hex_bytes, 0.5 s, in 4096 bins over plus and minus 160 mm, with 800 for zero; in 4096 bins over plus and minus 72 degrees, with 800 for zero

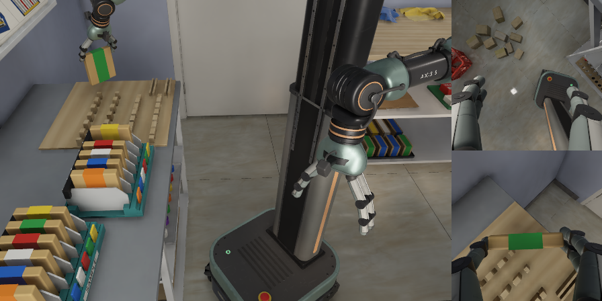R -487 570 1248, -36 88 31, 65 0 76, 108, tips 0 -65 146, 12 60 147, -12 61 147. L 201 519 445, -4 97 -22, -73 12 68, 126, tips 0 75 145, 12 -74 147, -12 -74 147. Base. Camera 741, 0 65 76, 100 0 0

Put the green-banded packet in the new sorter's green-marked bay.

4AD4F347B9927FF5054268008008008008008008008008007FC7FF7FF800800800000800800800800800800800800800800800800
